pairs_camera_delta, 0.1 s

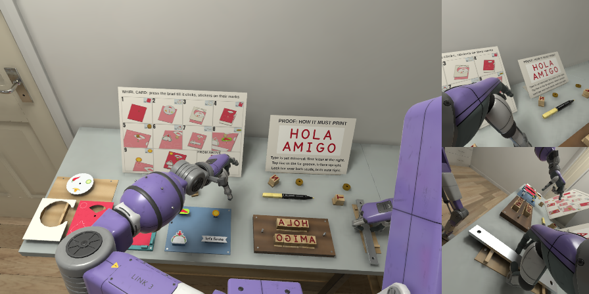R 457 263 983, -5 67 74, -99 -10 2, 9, tips 18 29 107, 18 63 108, 6 44 65, -10 41 57. L 36 98 942, 45 57 69, -18 81 -55, 71, tips 15 11 123, 16 -106 124, 6 -43 77, -10 -40 66. Base. Camera 894, 5 -67 -74

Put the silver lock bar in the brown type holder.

R: position x=+0 y=+0 z=+0 grip=-9 thumb thumb_x=+1 thumb_y=+12 thumb_z=-5 index index_x=+2 index_y=-12 index_z=-6 middle middle_x=+0 middle_y=+1 middle_z=-2 ring ring_x=+0 ring_y=+1 ring_z=-1 | L: position x=+0 y=+0 z=+0 grip=+1 thumb thumb_x=+0 thumb_y=+1 thumb_z=+0 index index_x=+0 index_y=+0 index_z=+0 middle middle_x=+0 middle_y=+0 middle_z=-2 ring ring_x=+0 ring_y=+0 ring_z=+0
